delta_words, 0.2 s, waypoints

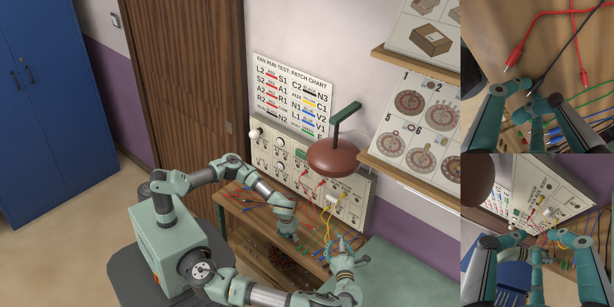R 309 1341 1104, 5 0 100, 0 100 0, 39, tips 0 -28 146, 24 14 146, -24 14 147. L 156 1532 1308, 15 96 22, 54 -26 80, 29, tips 0 -28 102, 17 -9 147, -17 -10 147. Base. Camera 1551, -4 63 78, 100 7 0

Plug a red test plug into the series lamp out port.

R right 0 tipaway 0 open 1t500500500i500500500m500499499 L left 1 up 6 tipaway 0 close 1t500500499i500500500m499500499 B500500500
